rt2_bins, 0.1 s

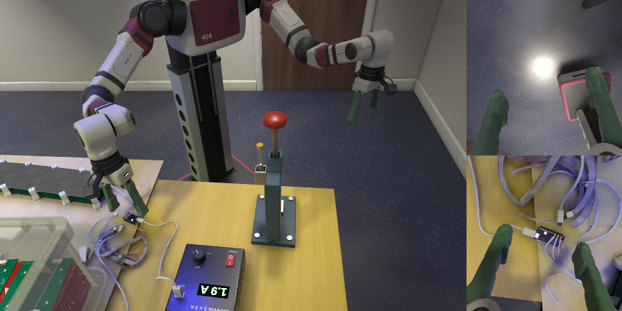R 430 -512 50, 16 -1 -99, -84 -52 -13, 80. L 562 212 74, 0 0 -100, 0 -100 0, 100. Camera 1034 -563 609, -66 41 -63, 58 81 -9

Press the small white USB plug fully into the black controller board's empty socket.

0 128 128 138 122 124 128 52 128 128 128 128 128 128 0
